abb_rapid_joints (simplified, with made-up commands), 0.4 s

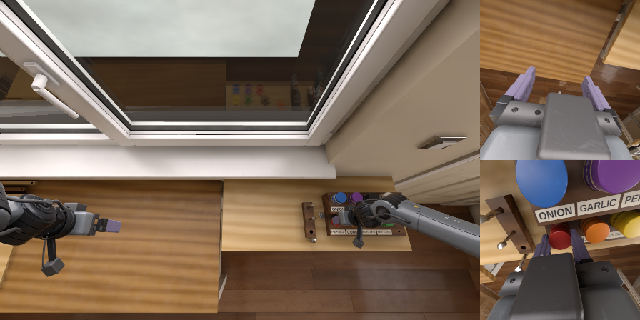R joints 48 63 -105 90 -36 -18 110, 298 -417 83, 0 0 -100, 0 -100 0, 42. L joints 19 95 -34 141 -77 -9 138, 254 388 386, 0 0 -100, 0 -100 0, 94. Torso joints 699. Base. Head 0 69. Camera 216 0 986, 36 0 -93, 0 -100 0
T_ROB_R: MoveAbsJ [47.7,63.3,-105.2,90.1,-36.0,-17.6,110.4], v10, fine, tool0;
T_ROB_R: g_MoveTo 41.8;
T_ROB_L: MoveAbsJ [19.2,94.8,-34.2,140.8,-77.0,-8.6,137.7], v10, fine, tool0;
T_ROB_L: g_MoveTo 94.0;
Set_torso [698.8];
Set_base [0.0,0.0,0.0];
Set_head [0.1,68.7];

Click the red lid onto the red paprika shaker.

T_ROB_R: MoveAbsJ [47.3,62.7,-105.1,89.2,-35.6,-17.3,110.2], v20, fine, tool0;
T_ROB_R: g_MoveTo 51.8;
Set_base [-0.1,0.1,0.0];
